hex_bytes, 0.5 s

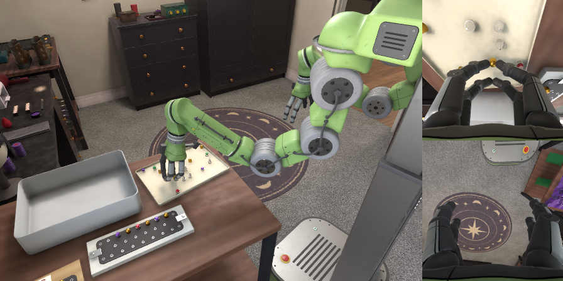R 370 644 1070, 0 100 0, -76 0 -65, 126, tips 18 -74 147, 18 74 147, -18 74 147, -18 -74 147. L -170 667 706, -23 97 -12, 45 0 -89, 9, tips 19 12 146, 18 -12 146, -18 -7 144, -18 7 144. Base. Camera 705, -2 59 81, 100 4 0

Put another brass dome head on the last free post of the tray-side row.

800800800800800800000800800800800800800800800800800800800554B5F792800800800FFF800800800800800800800800800800800800800800800
